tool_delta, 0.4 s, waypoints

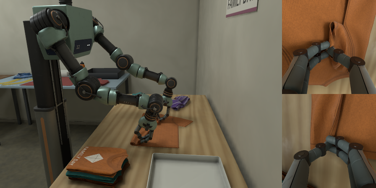R -12 535 1019, -30 91 29, 94 33 -5, 0, tips 0 -2 142, 12 2 144, -12 5 145. L 104 537 1292, -31 95 -7, -94 -29 18, 0, tips 0 5 143, 12 -6 146, -12 -6 146. Base. Camera 565, -1 28 96, 100 3 0

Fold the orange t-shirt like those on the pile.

R499499500t500504498i500498499m500493497 L500509504499500500501t500493497i500507497m500507497 B500500500
